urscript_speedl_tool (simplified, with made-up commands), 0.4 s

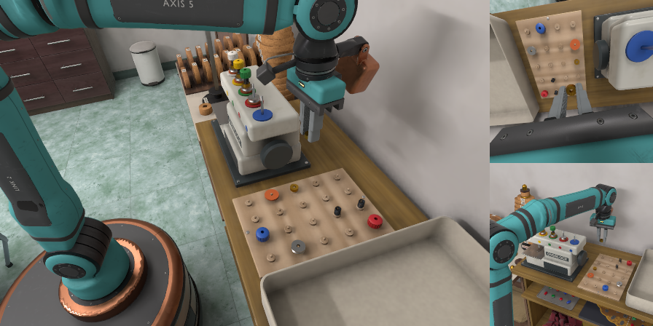R 99 342 453, 0 100 -1, -38 1 92, 18. Camera 530, -5 67 74, 100 8 0

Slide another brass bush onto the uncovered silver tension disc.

speedl(in_tool([0.046, 0.201, -0.098, -0.02, 0.00, 0.12]), a=5)
rq_move(254)
